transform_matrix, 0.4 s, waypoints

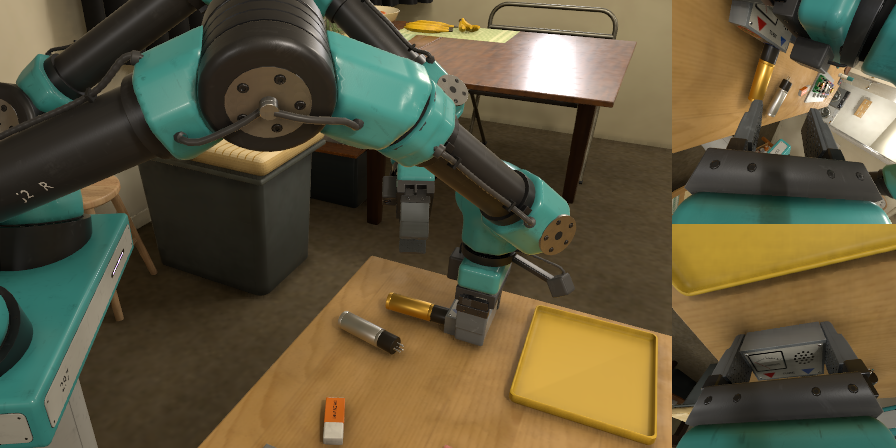R 713 -114 16, -1 0 -100, -52 -85 0, 81. L 630 -38 103, -14 -77 -63, -13 -61 78, 50. Camera 456 -765 529, 7 88 -48, 100 -8 0
right matrix: 0.852 -0.524 -0.008 0.713 -0.524 -0.852 0.003 -0.114 -0.009 0.001 -1.000 0.016; gripper: 0.081
left matrix: 0.981 -0.131 -0.140 0.630 -0.191 -0.611 -0.768 -0.038 0.015 0.780 -0.625 0.103; gripper: 0.050

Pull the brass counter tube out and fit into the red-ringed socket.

right matrix: 0.852 -0.524 -0.005 0.714 -0.524 -0.852 0.004 -0.114 -0.006 -0.001 -1.000 0.016; gripper: 0.068
left matrix: 0.910 -0.299 -0.287 0.634 -0.414 -0.628 -0.659 -0.054 0.017 0.718 -0.696 0.078
